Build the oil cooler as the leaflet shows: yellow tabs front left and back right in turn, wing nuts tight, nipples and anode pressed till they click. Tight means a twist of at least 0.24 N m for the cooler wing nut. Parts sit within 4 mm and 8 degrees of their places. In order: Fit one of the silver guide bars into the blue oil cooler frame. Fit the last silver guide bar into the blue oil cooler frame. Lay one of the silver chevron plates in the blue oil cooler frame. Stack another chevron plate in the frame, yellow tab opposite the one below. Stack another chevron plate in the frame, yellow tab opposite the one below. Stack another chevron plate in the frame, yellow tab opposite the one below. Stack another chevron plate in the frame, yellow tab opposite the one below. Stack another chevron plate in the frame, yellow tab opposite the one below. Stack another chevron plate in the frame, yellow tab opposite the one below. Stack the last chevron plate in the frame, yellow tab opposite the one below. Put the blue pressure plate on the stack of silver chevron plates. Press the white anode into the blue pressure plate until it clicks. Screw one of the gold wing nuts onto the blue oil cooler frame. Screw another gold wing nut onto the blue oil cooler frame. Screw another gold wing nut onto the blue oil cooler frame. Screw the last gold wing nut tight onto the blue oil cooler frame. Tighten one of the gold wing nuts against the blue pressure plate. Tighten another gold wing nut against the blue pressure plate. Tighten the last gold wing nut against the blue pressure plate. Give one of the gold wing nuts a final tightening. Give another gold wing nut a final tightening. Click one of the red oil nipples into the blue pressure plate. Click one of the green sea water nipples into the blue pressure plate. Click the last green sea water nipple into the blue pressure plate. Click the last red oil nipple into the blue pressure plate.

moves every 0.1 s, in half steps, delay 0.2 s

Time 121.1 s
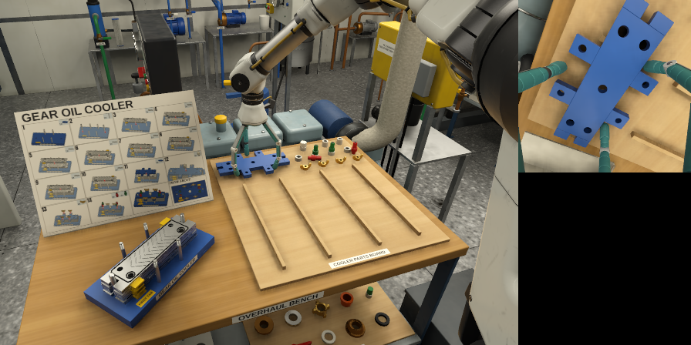C534 R497651488500600500530500405117t500437700i556533699m443533700e553517444

Rt500505500m504498500
Rt500505500m504497500
Rt500505500m499500500
Rt500505500
Rt500505500
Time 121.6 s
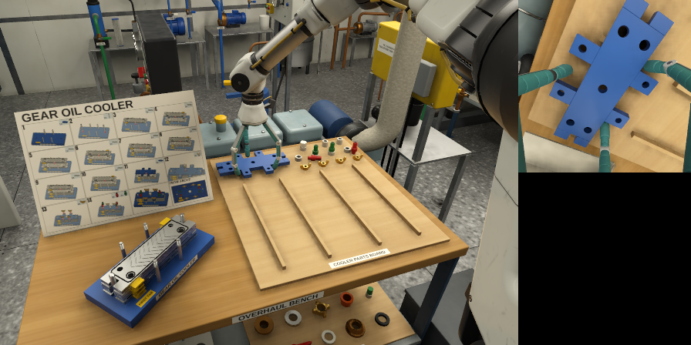C534 R496650488500600500530500405110t500445700i557533699m445532700e553517444

Rt500505500
Rt500505500
Rt500505500
Rt500505500
Rt500505500
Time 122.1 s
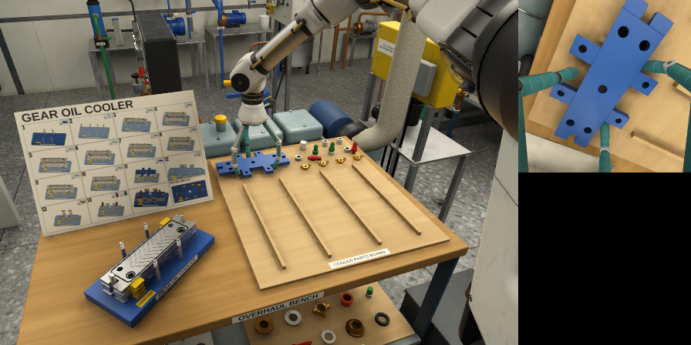C534 R497650488500600500530500405105t500453700i557532699m445532700e553517444

Rt500505500
Rt500505500
Rt500505500
Rt500505500
Rt500501500i499500500m500499500
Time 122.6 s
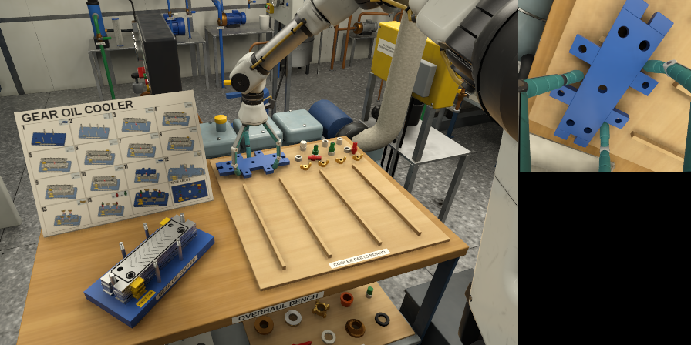C534 R497650488500600500530500405100t500461700i557532699m445532700e553517444

Rt500506498i490495500m509494500
Rt500515496i479488499m521488499
Rt500524494i466481497m533481497
R505494496501500502500t500524494i464480497m536480496
hold
Rt500524494i473479497m527479497
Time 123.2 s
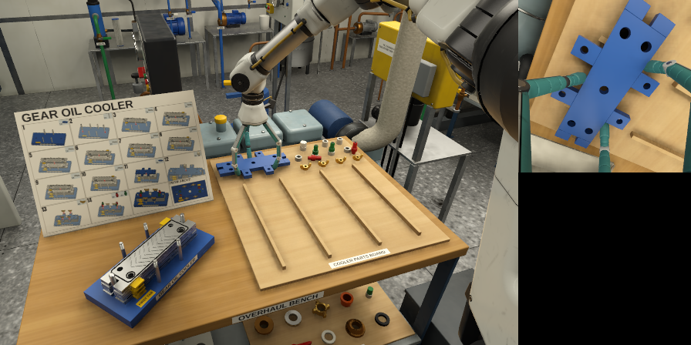C534 R497651487500600500530500405093t500466698i554532699m446532699e553517444

R503484497m527478497
R503464497i474478497
R505440493
R507418483500500500500t500523494i474478497m525478496e600540508
R511410467e626598501
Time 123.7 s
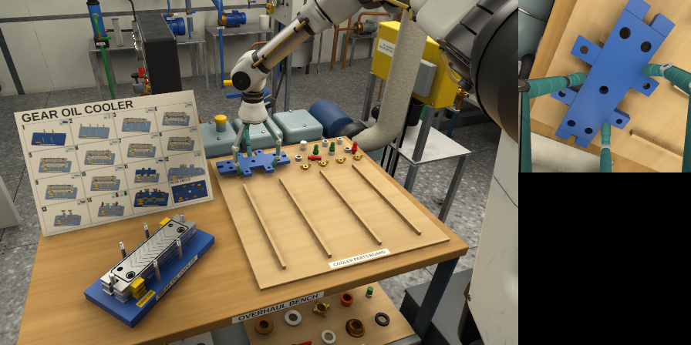C534 R497648488500600500531500405088t500466698i551531699m451531700e555517444

R518420444i474478497m524477496e628638488
R525434422
R532450400i476478497m524478497
R532464379
R533480359500496500500
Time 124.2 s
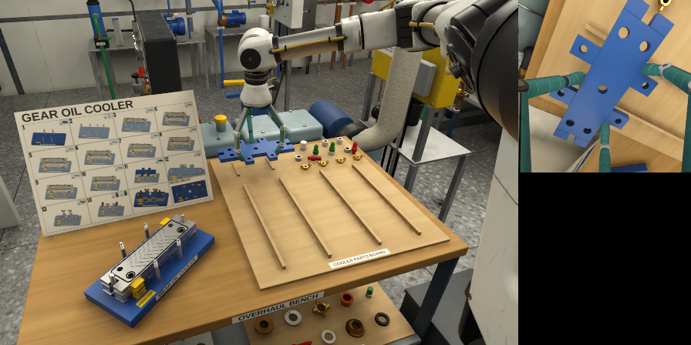C534 R499633478500600500530500405088t500465698i550530700m450529700e581538443

R528492347500488500500i477477497m523478497e556540472
R511494343500480500500e532518485
R484494346498472501500e497492503
R457494351497468500500i478478497m521477497e459466523
R432494363497466500500e412418543
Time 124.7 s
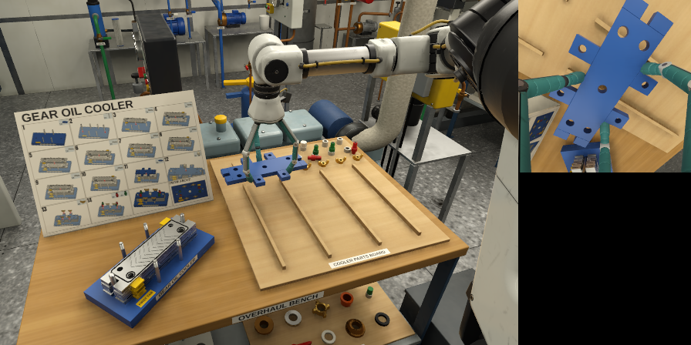C534 R504630446500600501538501407088t500464698i551529700m451529700e596551436

R418496377497466500500e374374550
R417496400498468501500e349342540
R421494423498472501500i479477497m520477497e337330515
R423492434498476501500e339348493
R406492433498474501500i480477497e329378469
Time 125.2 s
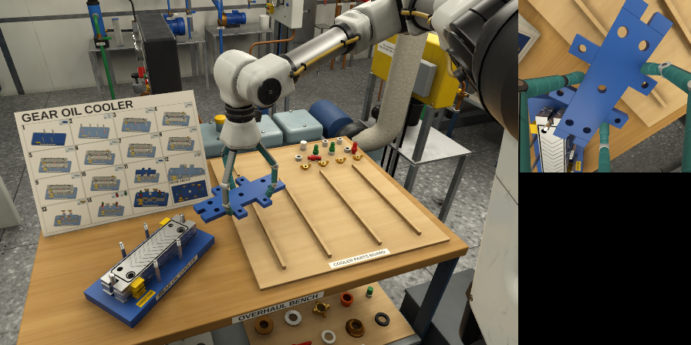C534 R489630419500600501560501420088t500463698i551528700m451528700e575530444

R389494422498468501500
R374494411498466501500i481477497m519478497e313424427
R370494410498466501500e327442415
R382494417498470501500i482477497m518477497e359464419
R400496428500476503500
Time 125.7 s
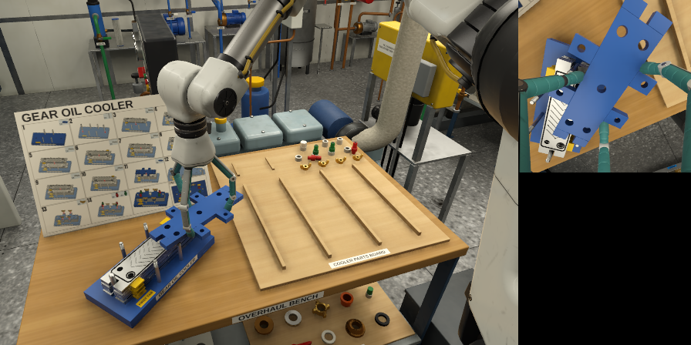C534 R466630403500600500577500436088t500463698i551527700m451527700e534501436

R425498446500482503500
R447498461500488503500i483478498m516477497
R470498478
hold
hold
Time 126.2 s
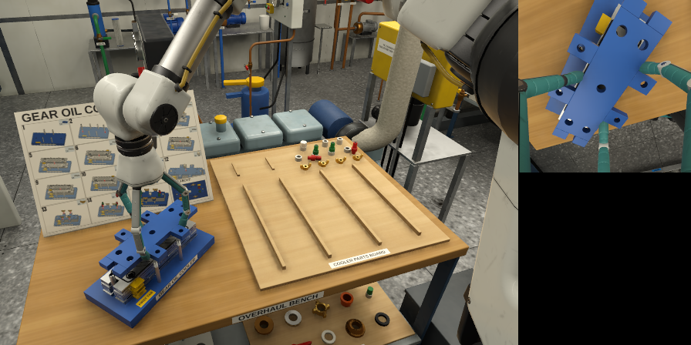C534 R446631389500600500586500449088t500462699i551527700m450527700e509497421

R503494497
hold
hold
R503498495500500500500
R503502495
R503504495502500499500
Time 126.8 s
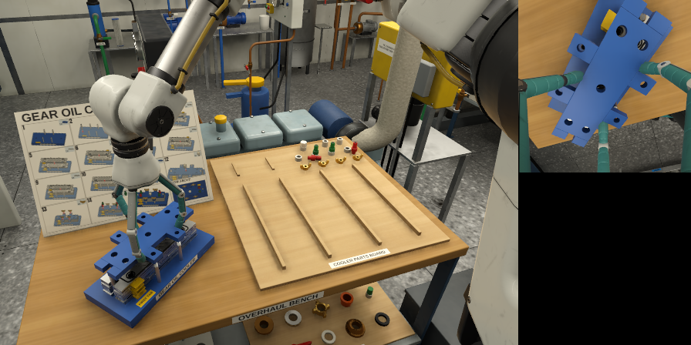C534 R445631389499600500586500449088t500462699i551527700m450526700e508497420

R502506496
R503506497
R503508497500500500500
R503508497
R503508497
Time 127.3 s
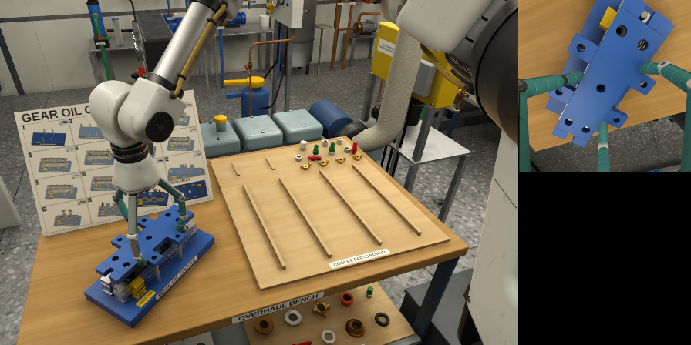C534 R445633388500600500586500450089t500462699i551527700m450526700e506498419

R503508497e493504495
R503508497e489502491
R503508497e488500489
R503506497e489502491
R503502497e493502495
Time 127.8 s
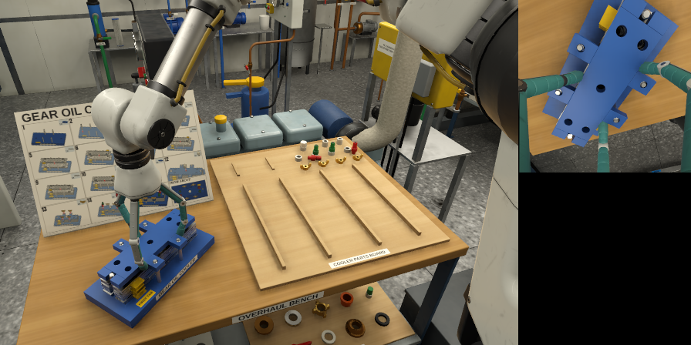C534 R446636388500600500586500450089t500462699i551527700m450526700e505499418

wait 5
R502494496
R503494495
hold
hold
Rt500526494i483482498m517482498
R502498496t500513498i493490500m507490500
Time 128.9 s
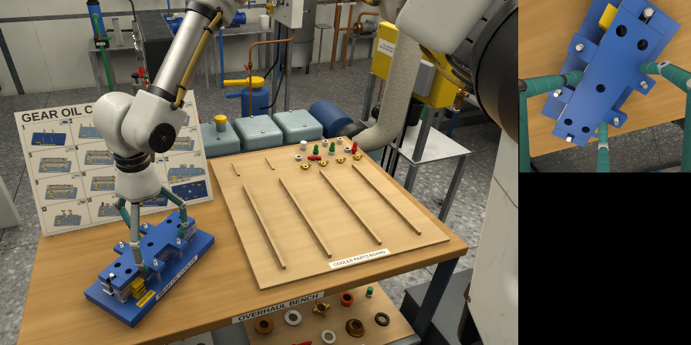C534 R446638388500600500586500450089t500461699i551526700m450526700e503499417

Rt500499500i501500500m499500500
Ri501500500m499500500
R503494497t500499500i501501500m498501500
Rt500499500i502501500m498501500
Rt500498500i503501500m497501500
Rt500485500i508505500m492505500
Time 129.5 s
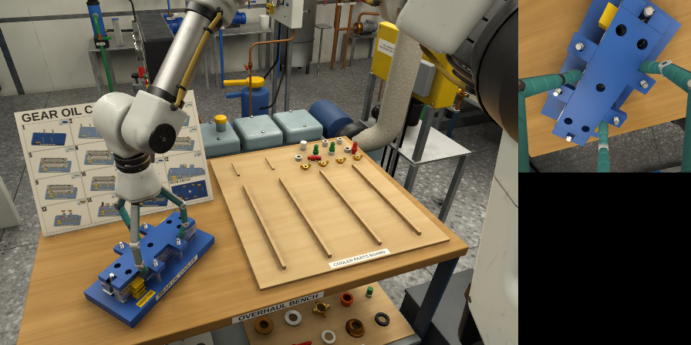C534 R446638388500600500586500450094t500458699i553528700m449527700e503499416

Rt500479501i509507500m491507500
Rt500484501i505505500m495505500
Rt500494500i500502499m500501499
Ri497499500m503499500
Ri496499500m504499500
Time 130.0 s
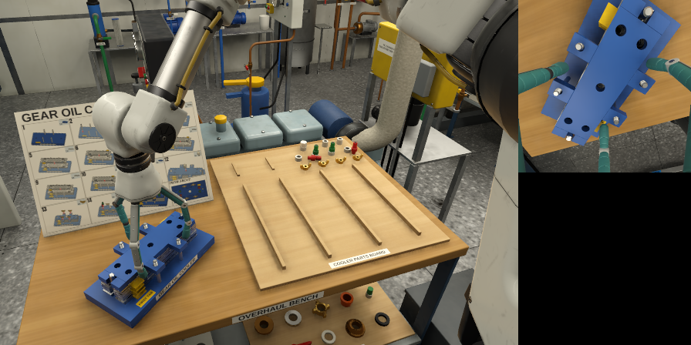C534 R446638388500600500586500450119t500438699i560534700m441533699e503499417

R503494497i496498500m504498500
R503490497i496498500
R503474497i497498500m502499500
R503454497
R500452497
R503468497
hold
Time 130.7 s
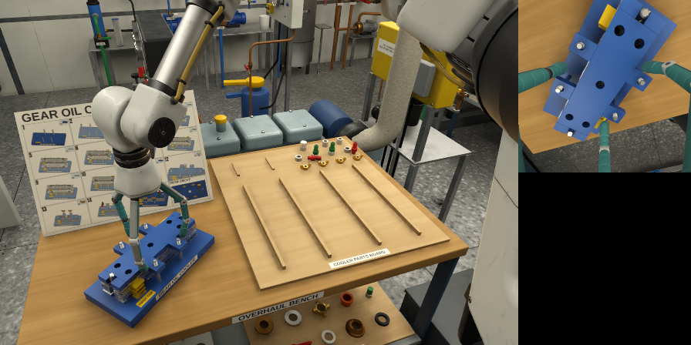C534 R446634388500600500586500450113t500438699i555532700m446531700e505496417

hold
hold
hold
R512494511500502500500t500504500i498499500m503498500
R522490528500506500500t500509500i493496500m508496500
R542488554500512500500t500512500i490494500m510494500
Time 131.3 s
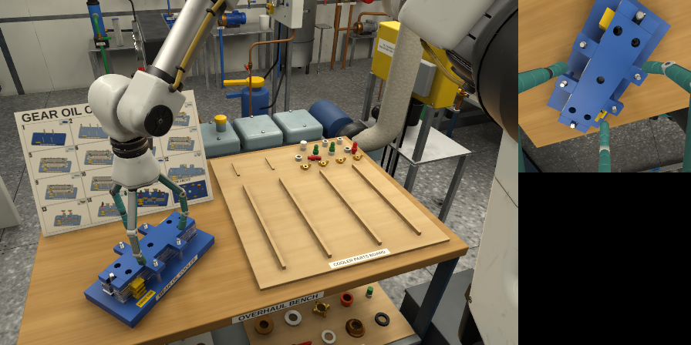C534 R446630388500600500586500449112t500438699i555532700m446531700e506494418

R556490573500518500500t500512500i490494500m510494500
R572494594500524500500t500512500i490494500m510494500
R581498607500530500500t500512500i490494500m510494500
R588498615500534500500t500512500i490494500m510494500
R592498619502536499500t500512500i489494500m511494500
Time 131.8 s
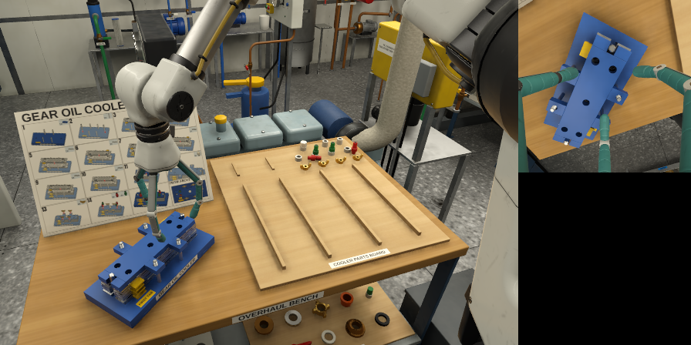C534 R455629401500600500581500441082t500455699i542524700m459524700e518494426

R592496619502536499500t500512500i489494500m511494500
R592496619502538499500t500510500i489494500m511494500e626534543
R589498616502538499500t500505500i495497500m505497500e624538535
R588498615502538499500t500502500i495497500m504498500e611530523
R586498613502540499500t500506499i493496498m507496498e583506509
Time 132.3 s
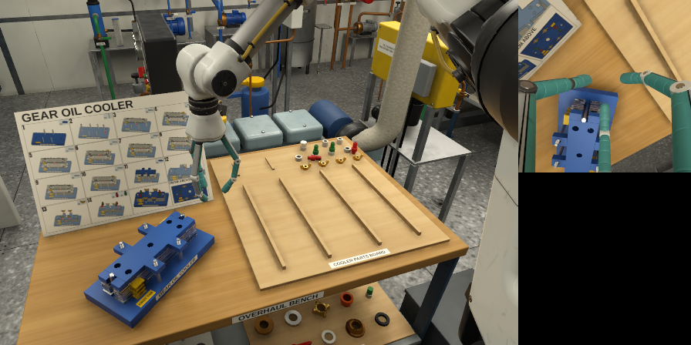C534 R474629428500600499561499421043t500474699i525515700m476514700e547499440

R589498613502540499500t500501500i498499500m502499500e553472496
R590496618503542497500e532458491
R593496621503542497500i502501501e523462490
R593496621502542499500
R593496621502540499500
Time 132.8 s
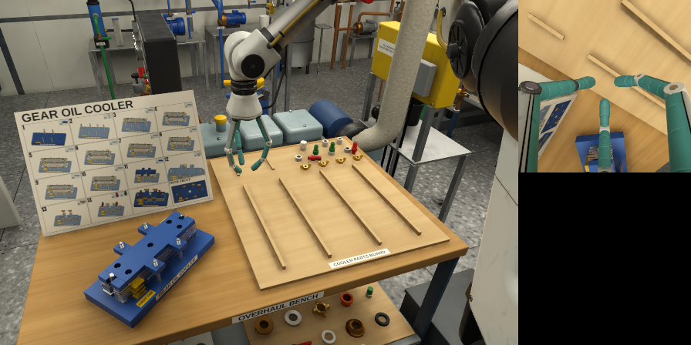C534 R494629455500600499534499406032t500478699i520512699m481511699e565497441

R590496620502538499500
R590496620502538499500
R590498618502538499500
R592498619502536499500e512542511
R589500616502534499500
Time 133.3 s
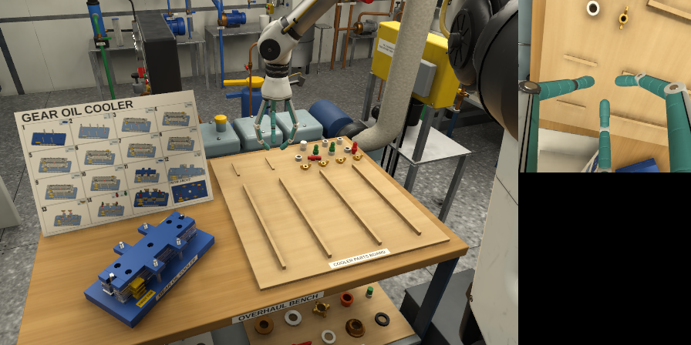C534 R514629483500600499504499400033t500477699i520512700m480512700e570494441

R586504613502530499500
R575520597502526499500
R563534578503522500500
R540544545503514500500
R520542520
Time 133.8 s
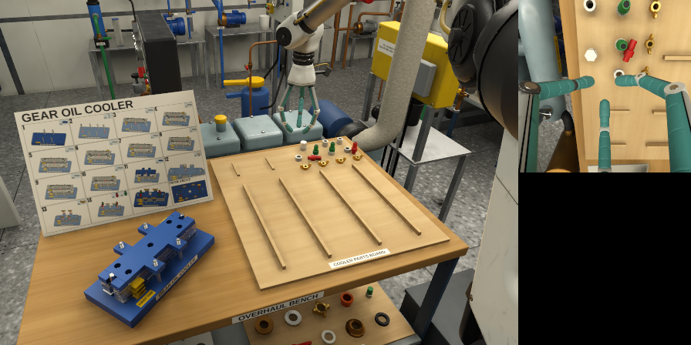C534 R531630507500600499480499402033t500477699i520512700m480512700e573505443

R506528500502502499500
hold
hold
hold
R502496496
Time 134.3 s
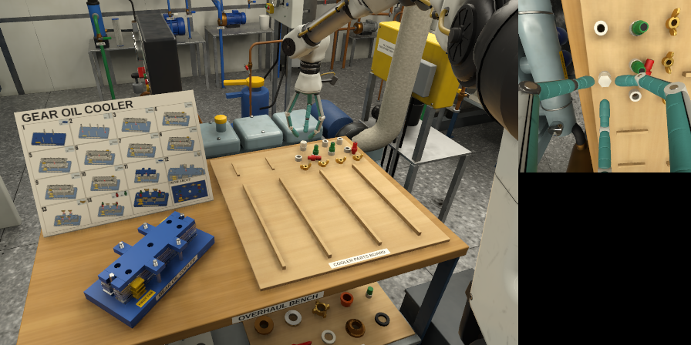C534 R538639516500600499472499404033t500477699i520512700m480512700e573516444

hold
Re508532501
hold
hold
Re508532501
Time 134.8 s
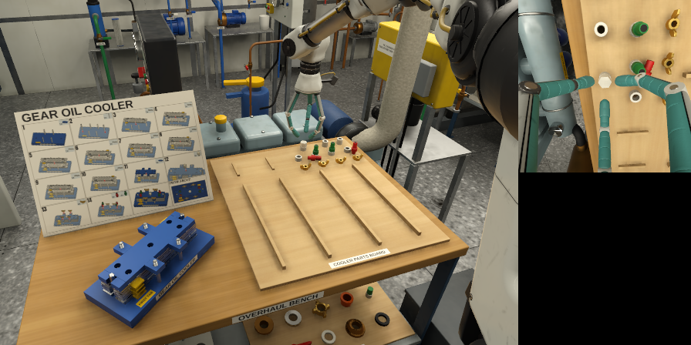C534 R538639516500600500472500404033t500477699i520512700m480512700e574516444

hold
hold
hold
Re500526503
hold
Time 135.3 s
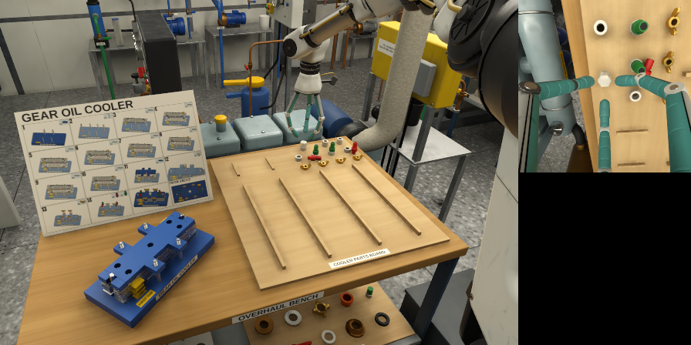C534 R538639515500600500472499404033t500477699i520512700m480512700e576518444

Re503528500
hold
Re498524501
Re498524501
Re498524501
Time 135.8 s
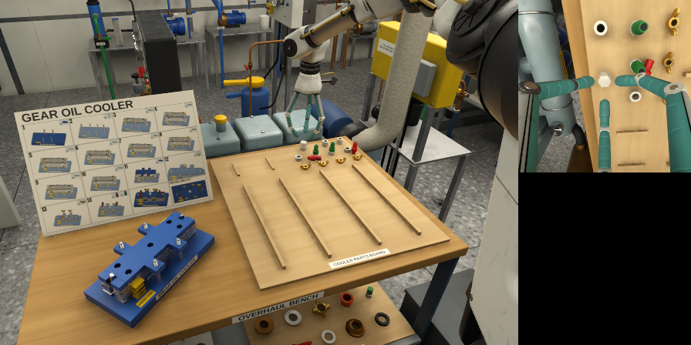C534 R538639515500600500472500404033t500477699i520512700m480512700e577519444

Re498524501
Re498524501
Re498524501
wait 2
Re497524500
Re496522501
Re496522501
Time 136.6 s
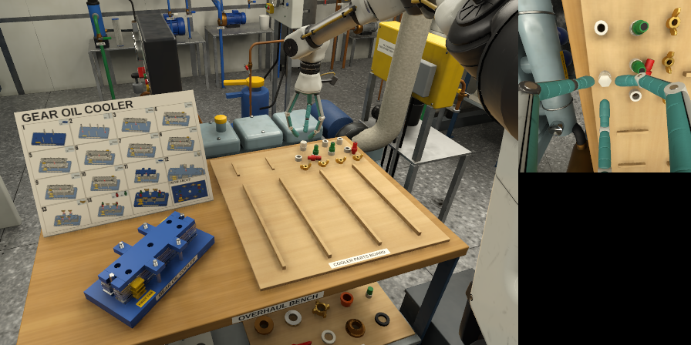C534 R538639516500600500472500404033t500477699i520512700m480512700e579520444

Re496522501
Re496522501
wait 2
R502512496500492500500
R503530497502486499500
R502542496502484499500
R502540496
